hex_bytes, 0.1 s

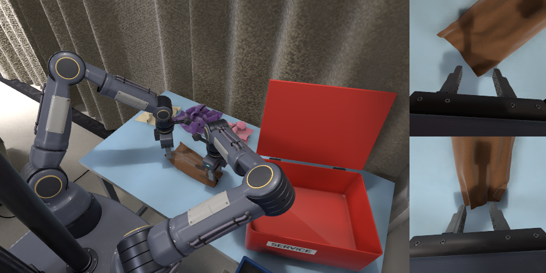R 40 808 592, 0 100 0, 53 0 85, 42. L -148 809 708, 0 100 0, 16 0 -99, 55. Base. Camera 868, 0 72 70, 100 0 0

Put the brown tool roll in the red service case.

7F87F380A8008008009EE8008008007FD7FC71578F800800800
